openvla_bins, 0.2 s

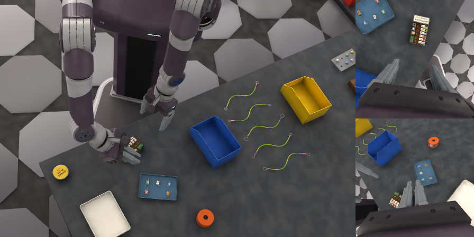R -136 125 1514, 60 43 67, -12 88 -46, 9. L -81 -1 1624, -29 61 74, -73 -64 24, 80. Camera 1526, 12 -46 -88

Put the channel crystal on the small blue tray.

156 155 133 126 136 146 0 133 124 131 128 128 128 218
